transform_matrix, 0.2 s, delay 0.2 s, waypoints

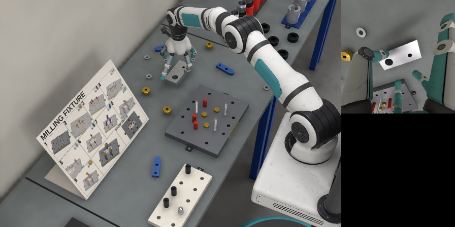R 673 -366 75, -1 0 -100, -99 -16 1, 77, tips 0 -46 146, 113 -36 129, 27 38 146, -28 38 146, -112 -37 130. Base. Camera 25 975 1497, 30 -58 -76, -90 -44 -2
matrix: 0.158 -0.987 -0.007 0.673 -0.987 -0.158 0.004 -0.366 -0.005 0.006 -1.000 0.075; gripper: 0.077; thumb: 0.000 -0.046 0.146; index: 0.113 -0.036 0.129; middle: 0.027 0.038 0.146; ring: -0.028 0.038 0.146; little: -0.112 -0.037 0.130
base: 0.000 0.000 0.000

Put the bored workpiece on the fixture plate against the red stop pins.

matrix: -0.079 -0.997 -0.006 0.675 -0.997 0.079 0.000 -0.369 0.001 0.006 -1.000 0.053; index: 0.113 -0.037 0.129; middle: 0.027 0.037 0.146
